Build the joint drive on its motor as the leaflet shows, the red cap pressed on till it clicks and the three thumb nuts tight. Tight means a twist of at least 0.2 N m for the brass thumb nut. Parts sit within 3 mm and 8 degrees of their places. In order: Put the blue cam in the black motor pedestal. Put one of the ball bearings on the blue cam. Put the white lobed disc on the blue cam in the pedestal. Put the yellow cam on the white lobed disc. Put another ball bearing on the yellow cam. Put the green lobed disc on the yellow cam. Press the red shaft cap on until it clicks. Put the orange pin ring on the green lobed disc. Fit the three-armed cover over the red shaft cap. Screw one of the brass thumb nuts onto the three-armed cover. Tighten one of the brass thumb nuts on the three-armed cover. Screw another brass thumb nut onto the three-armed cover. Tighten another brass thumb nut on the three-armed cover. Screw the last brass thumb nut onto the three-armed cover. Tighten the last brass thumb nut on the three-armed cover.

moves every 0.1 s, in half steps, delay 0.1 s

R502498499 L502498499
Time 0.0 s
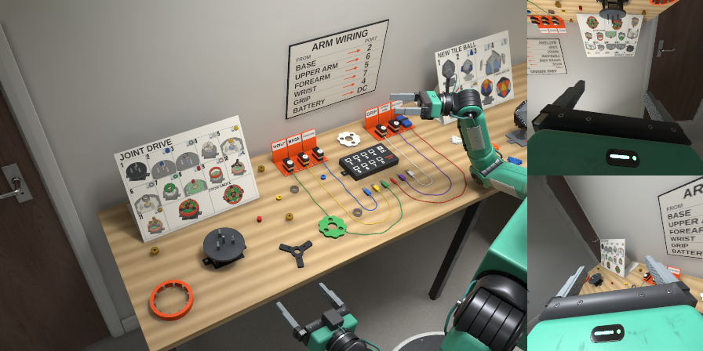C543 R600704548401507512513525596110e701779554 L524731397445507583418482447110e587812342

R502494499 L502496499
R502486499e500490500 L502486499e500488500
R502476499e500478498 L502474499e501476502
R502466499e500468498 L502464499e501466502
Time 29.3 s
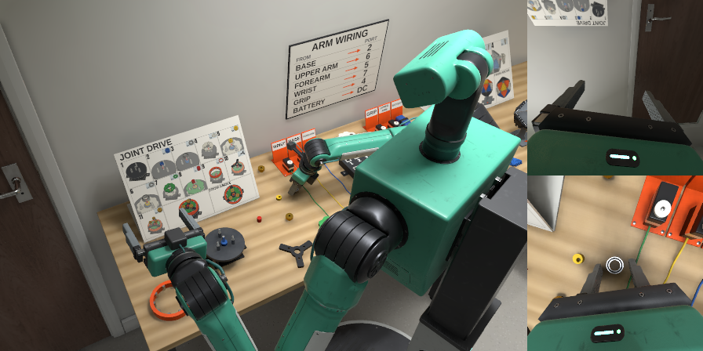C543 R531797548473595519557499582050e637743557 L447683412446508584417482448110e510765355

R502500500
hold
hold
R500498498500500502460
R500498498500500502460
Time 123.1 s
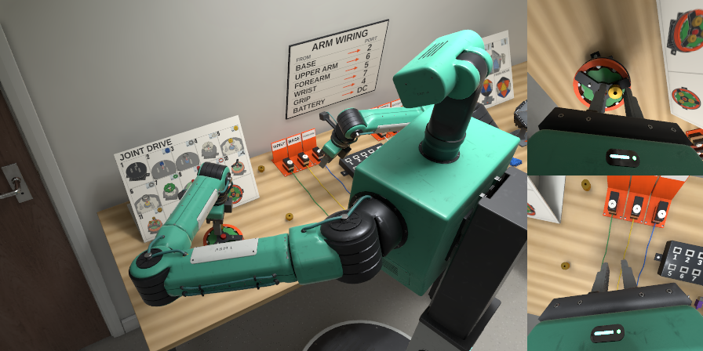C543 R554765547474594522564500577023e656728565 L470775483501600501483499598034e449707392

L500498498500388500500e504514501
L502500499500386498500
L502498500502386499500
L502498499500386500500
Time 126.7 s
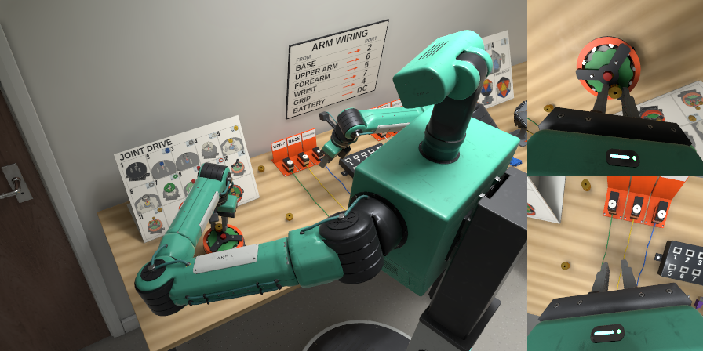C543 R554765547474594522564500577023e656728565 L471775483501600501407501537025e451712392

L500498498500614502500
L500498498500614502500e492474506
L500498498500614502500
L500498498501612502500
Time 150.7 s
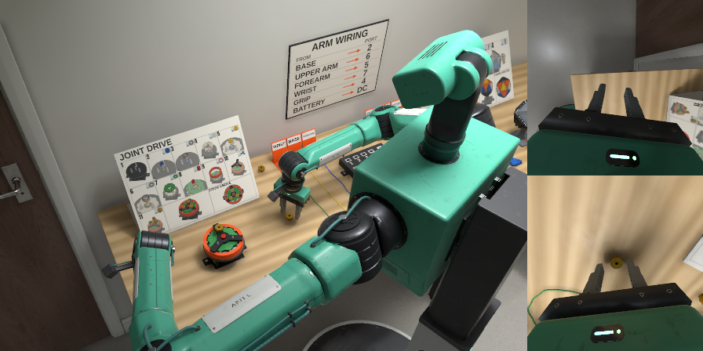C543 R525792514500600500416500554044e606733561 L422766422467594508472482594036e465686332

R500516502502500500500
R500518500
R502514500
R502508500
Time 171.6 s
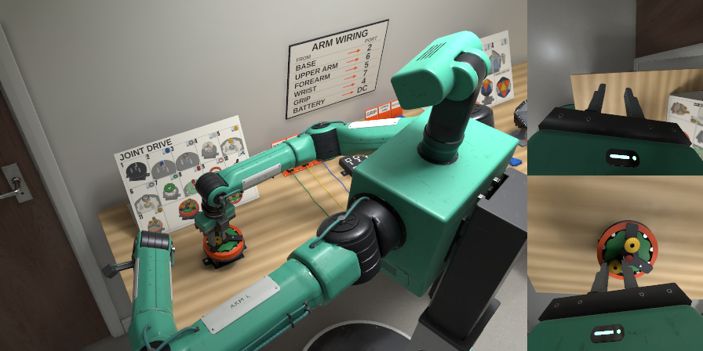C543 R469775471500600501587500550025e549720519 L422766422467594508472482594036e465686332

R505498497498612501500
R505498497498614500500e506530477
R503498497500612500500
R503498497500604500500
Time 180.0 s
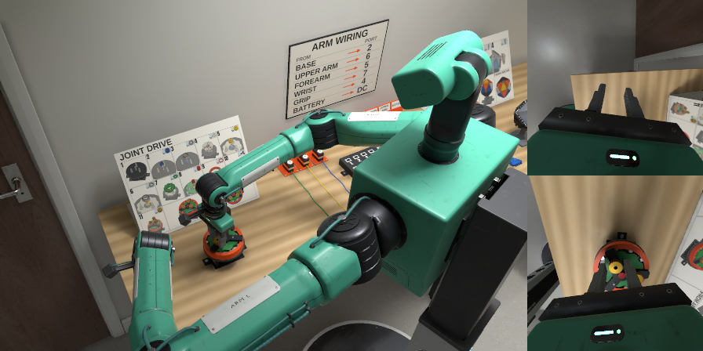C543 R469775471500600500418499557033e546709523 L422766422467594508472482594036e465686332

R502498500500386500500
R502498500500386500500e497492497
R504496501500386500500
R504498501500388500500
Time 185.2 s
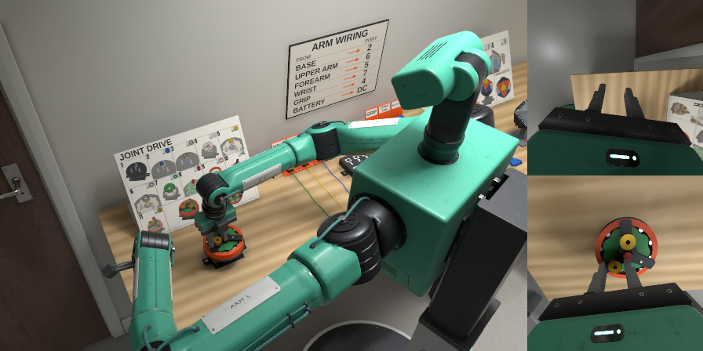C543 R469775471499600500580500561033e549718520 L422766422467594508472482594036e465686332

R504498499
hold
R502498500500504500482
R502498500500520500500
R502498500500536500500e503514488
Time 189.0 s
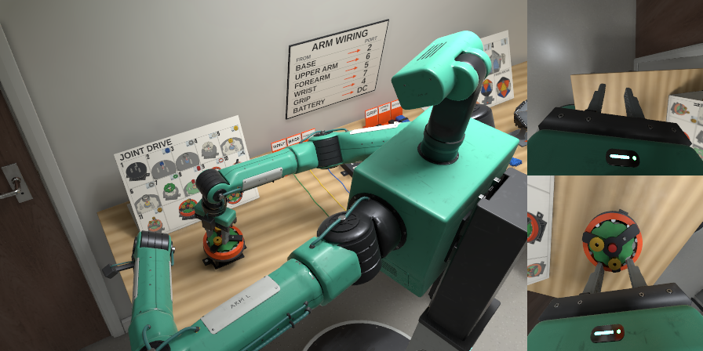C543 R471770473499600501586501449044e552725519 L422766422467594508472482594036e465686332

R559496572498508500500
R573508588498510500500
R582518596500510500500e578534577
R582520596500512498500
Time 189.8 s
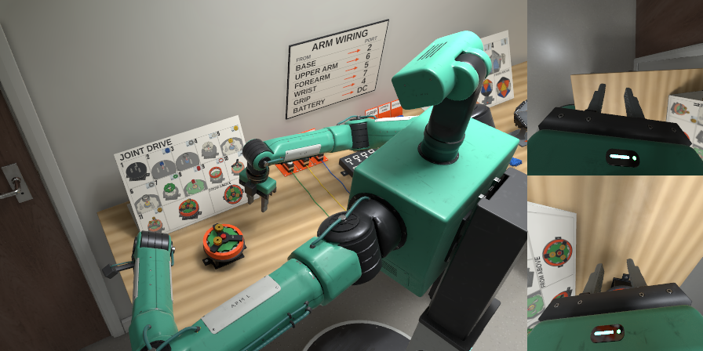C543 R505777515499600500576501435044e587735551 L422766422467594508472482594036e465686332

R575522598500514498500
R572524600498514500500
R567522607500514500500
R558522609500514500500
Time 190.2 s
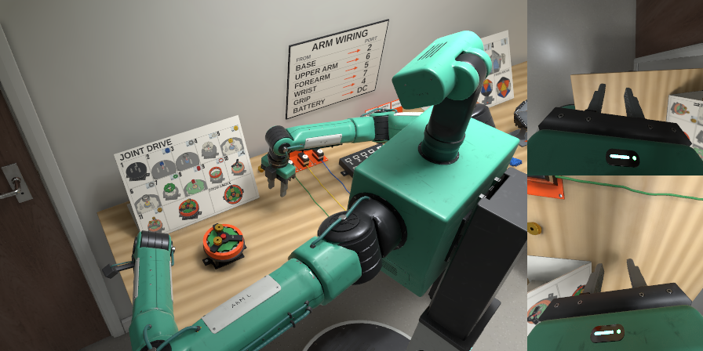C543 R518782535499600500569500428044e608735561 L422766422467594508472482594036e465686332

R540520615500514498500
R516518619500514498500
R472514608500512500500
R431508590502512500500
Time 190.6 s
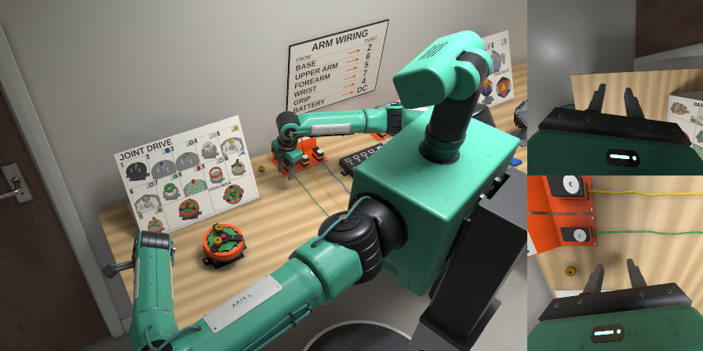C543 R520786560500600499561499421044e614732564 L423766422467594508472482594036e465686332

R411508569502512500500
R415512553502510500500
R438518536501508502500
R466522521501506502500
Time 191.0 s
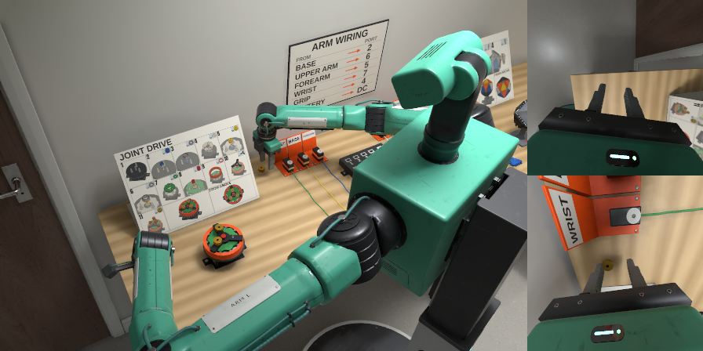C543 R503790573501600499555499416044e596729560 L422766422467594508472482594036e465686332

R486516509
R496504499502502500500
R500498498
hold
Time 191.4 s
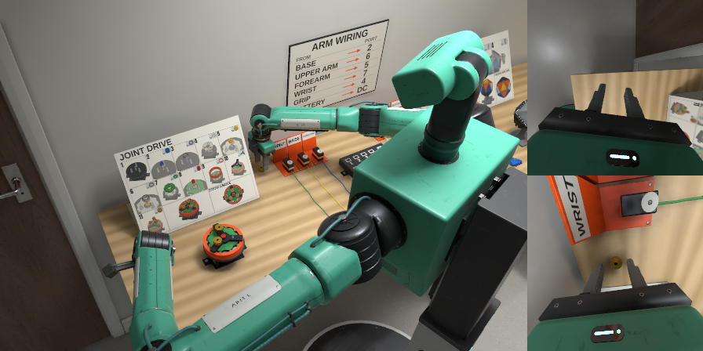C543 R501792574500600500553500415044e593729559 L422766422467594508472482594036e465686332

R502500499
R503508497
R503516497
R502516499
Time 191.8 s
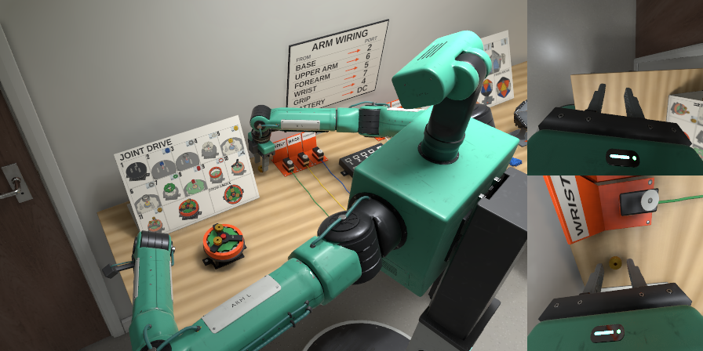C543 R501794573500600500553500415044e593730558 L422766422467594508472482594036e465686332

R502514500
R502508499
R502504499
hold
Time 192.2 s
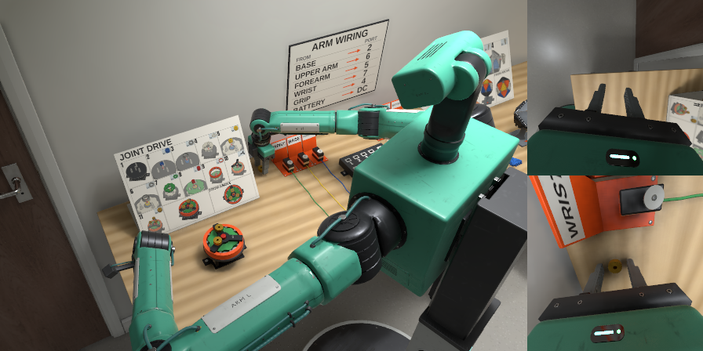C543 R501796573500600500553500415044e593730557 L422766422467594508472482594036e465686332

hold
hold
R502498500500500502460
R502498500500500502460
R504498501500500500460
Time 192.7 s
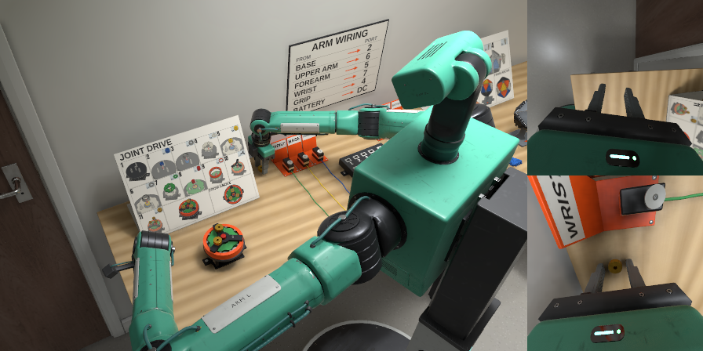C543 R501796574500600500553500415025e593730557 L422766422467594508472482594036e465686332

hold
hold
hold
R512474495
R524452485
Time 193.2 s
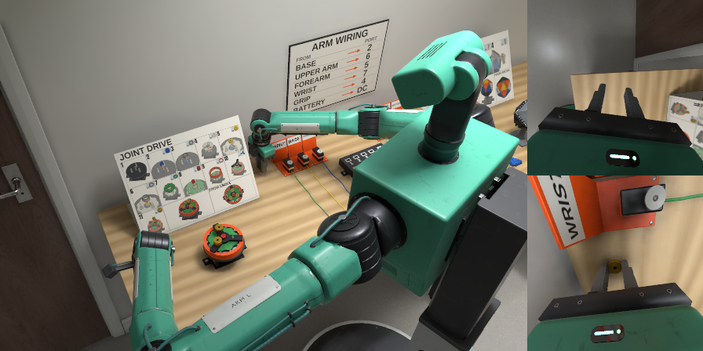C543 R502795573500600500553500415025e594730558 L422766422467594508472482594036e465686332

R557450467
R587462445
R597476431500498500500
R586486424498492500500
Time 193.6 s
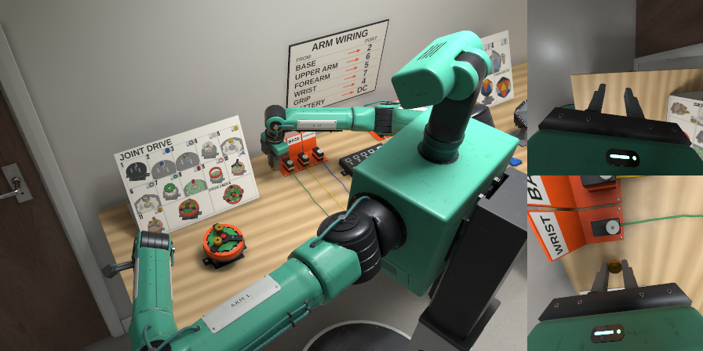C543 R517786563499600501554502416025e612732564 L423766422467594508472482594036e465686332

R557492434499478498500
R525494446499464498500
R505494454499456498500
R499492454498450500500
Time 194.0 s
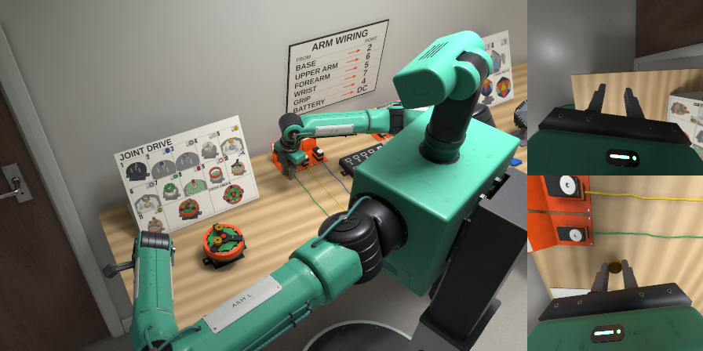C543 R525785550500600501572501431025e617732564 L422766422467594508472482594036e465686332

R494490455498444500500
R492488457500442500500
R490488458500438502500
R487490460500434502500
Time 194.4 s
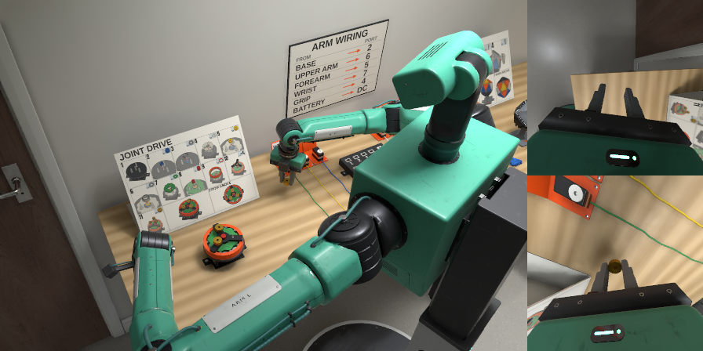C543 R522783540500600500595500470025e613730565 L422766422467594508472482594036e465686332

R485490459498430500500
R485488459498428500500
R483488461500426500500
R481490460500422500500e461476501
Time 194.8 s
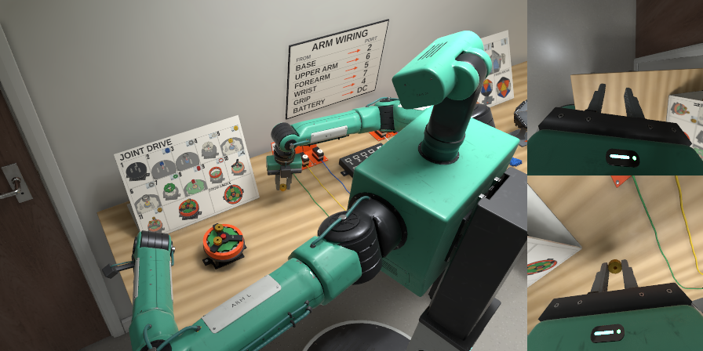C543 R518781531500600500597500524025e606727565 L422766422467594508472482594036e465686332

R480488462500418502500
R480488462500418502500
R480488462500416500500
R478488464500414500500
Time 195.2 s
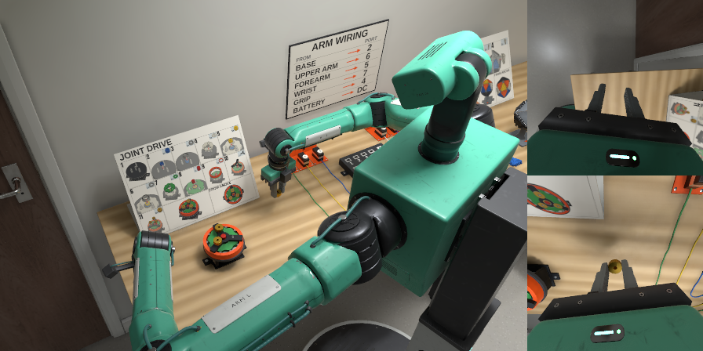C543 R513779523500600500564500577025e597722564 L422766422467594508472482594036e465686332

R478488464498412500500
R478488464498412500500
R476488463500410502500
R478490464500410502500
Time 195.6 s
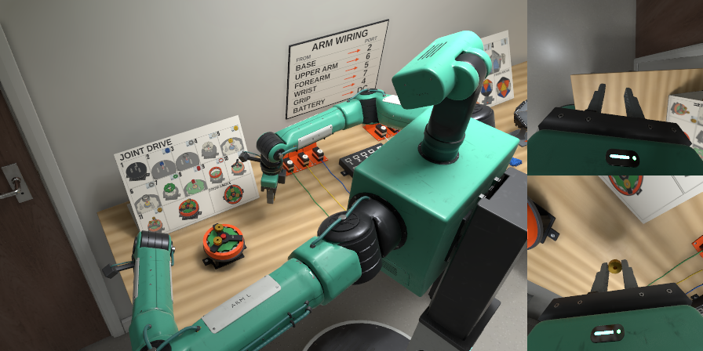C543 R508777515500600500501500600025e588717562 L422766422467594508472482594036e465686332

R478488464500410502500
R478488464500410500500
R477488466500410500500
R476488465500410502500
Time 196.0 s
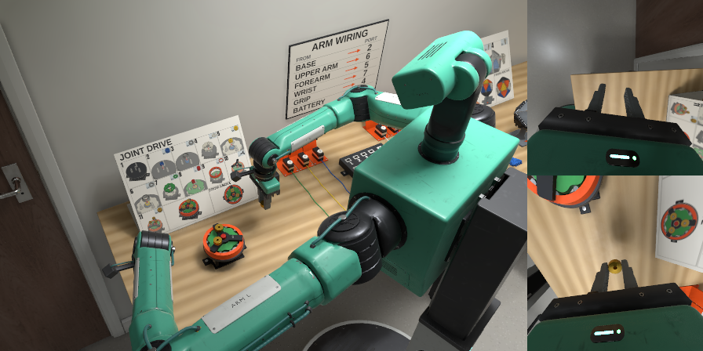C543 R502774507500600500437500577025e579712559 L422766422467594508472482594036e465686332

R476488465500410500500
R476488465500412500500
R478490464498414500500
R478488464498414501500
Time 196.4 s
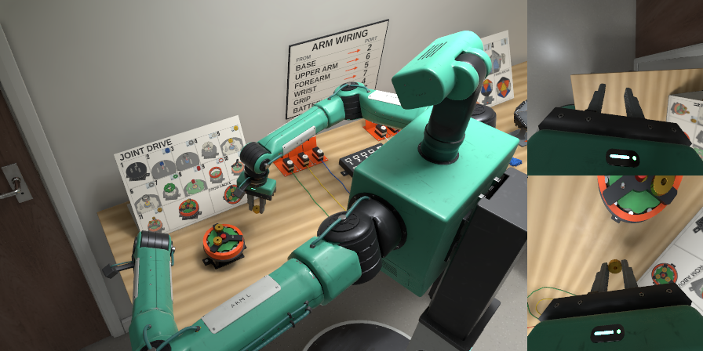C543 R496773499500600500402500521025e570707555 L422766422467594508472482594036e465686332

R478488464500414502500
R476490465500418502500
R476490463500420500500
R478490464500422500500
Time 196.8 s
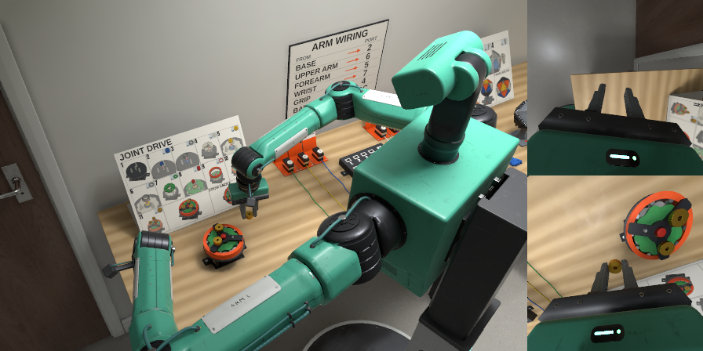C543 R490771491500600500409500459025e563703549 L422766422467594508472482594036e465686332

R477490466500426500500
R477492466500428500500
R479494468500430502500
R482494471500434502500
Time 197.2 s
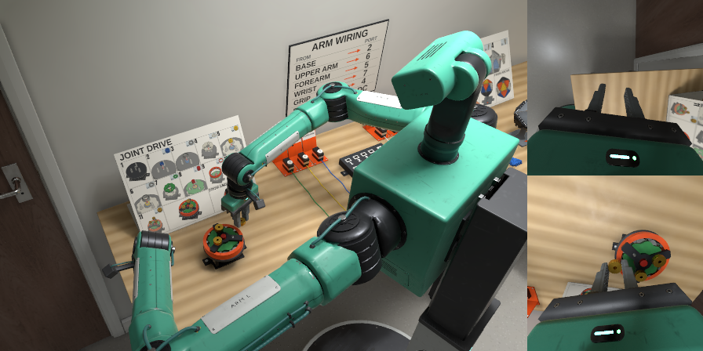C543 R485769483500600500445500417025e556700542 L422766422467594508472482594036e465686332

R484496473500438500500
R485498476500442500500
R488500481500446502500
R492502484500450502500
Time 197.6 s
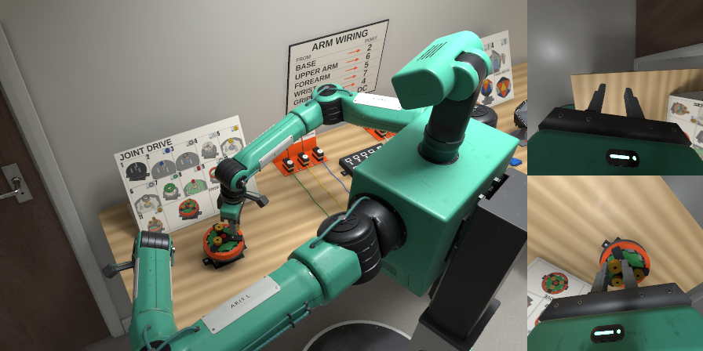C543 R481769478500600500487500401025e552699537 L422766422467594508472482594036e465686332

R496508491500460500500
R499512496500470500500
R500508498500482500500
hold
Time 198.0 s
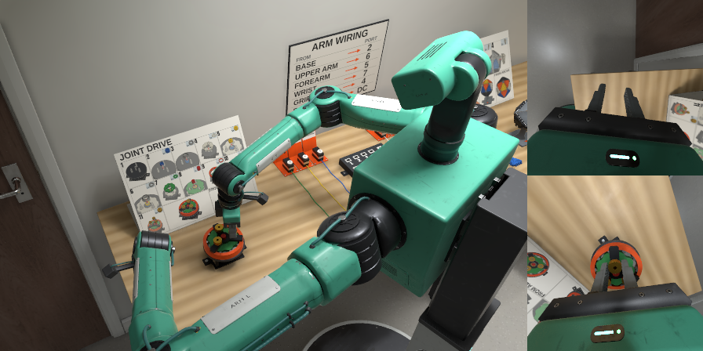C543 R480772477500600500511500401025e551699535 L422766422467594508472482594036e465686332

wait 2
R504500501
R504502501
R504504499
R502504499
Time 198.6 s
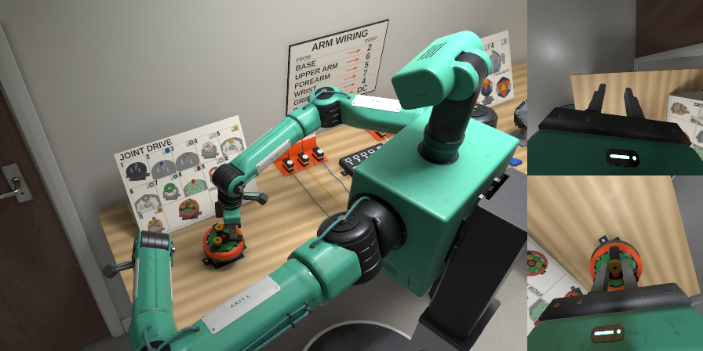C543 R480772477500600500511500401025e551699535 L422766422467594508472482594036e465686332

R502504500
R502504500
R502506500
R502506499
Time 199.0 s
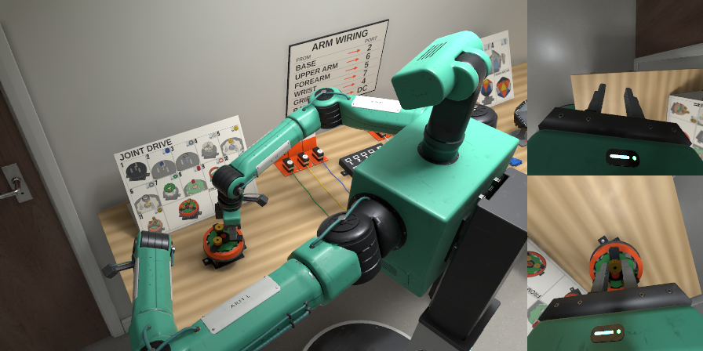C543 R480774477500600500511500401025e551700535 L422766422467594508472482594036e465686332

hold
R502498500
hold
hold
hold
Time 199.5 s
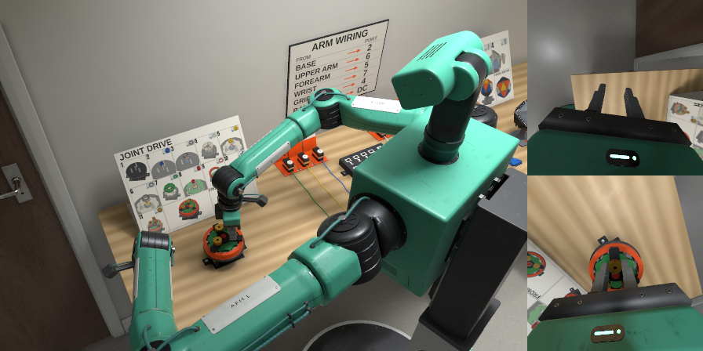C543 R480774477500600500511500401025e551700535 L422766422467594508472482594036e465686332

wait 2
R504502499500544500500
R504506499500590500500
R504506501500608500500
R502506500500610500500
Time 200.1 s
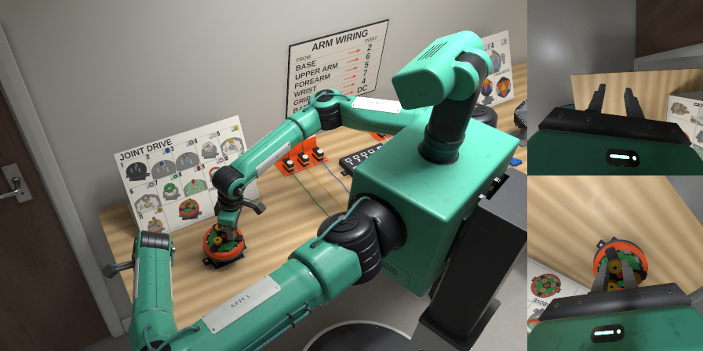C543 R480774477500600500458500409025e551702535 L423766422467594508472482594036e465686332

R502506500500610500500
R504506501500608500500
R504506501500610500500
R504506499500610500500e505526495
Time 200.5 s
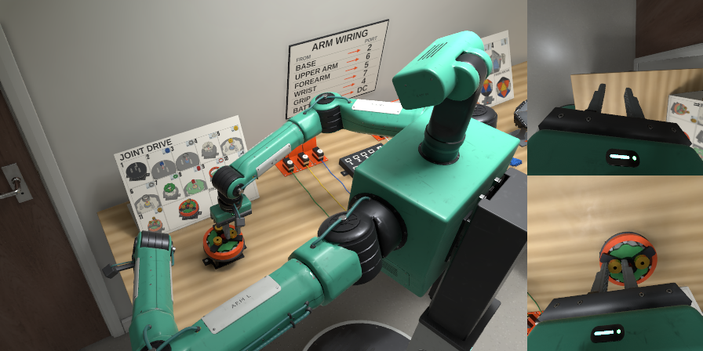C543 R480774477500600500405500470024e552705535 L422766422467594508472482594036e465686332

R503506497500608500500
R503504497500610500500
R503504497500610500500
R501504496500610500500
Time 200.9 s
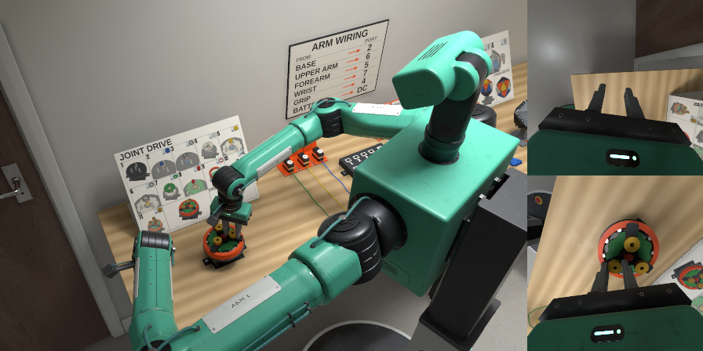C543 R480774477500600500413500549024e553709534 L423766422467594508472482594036e465686332

R503504497500610500500e507534489
R502504499500610502500
R502504499498608501500
R502504499498610500500
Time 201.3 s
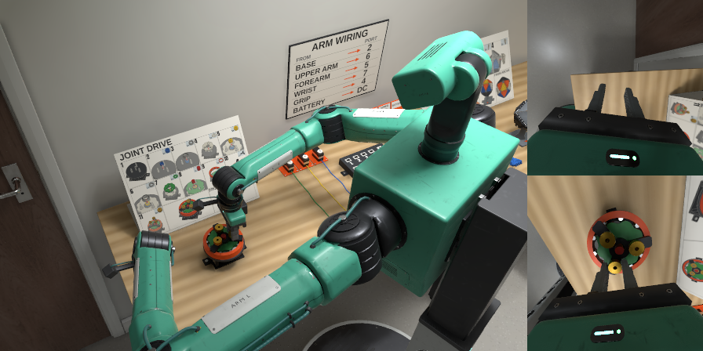C543 R480774477500600500478500597024e555715533 L422766422467594508472482594036e465686332

R502504499500610500500
R502504499500610500500
R502504499500610500500
R502504499500608500500
